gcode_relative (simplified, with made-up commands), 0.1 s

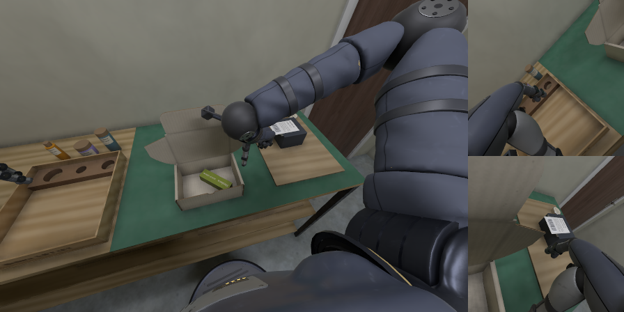R 422 -213 151, 0 -4 -100, 59 -81 3, 96, tips 15 -11 123, 24 104 125, 6 105 126, -10 40 66, -21 39 60. L 399 350 242, 0 0 -100, -94 34 0, 96, tips 15 12 123, 23 -106 124, 6 -106 125, -10 -40 66, -21 -40 59. Base. Camera 123 -28 529, 60 -24 -76, -37 -93 0

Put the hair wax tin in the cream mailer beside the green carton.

T1 G91 G1 X11.5 Y-18.8 Z7.6 A1.1 B0.6 C1.0 S96.0
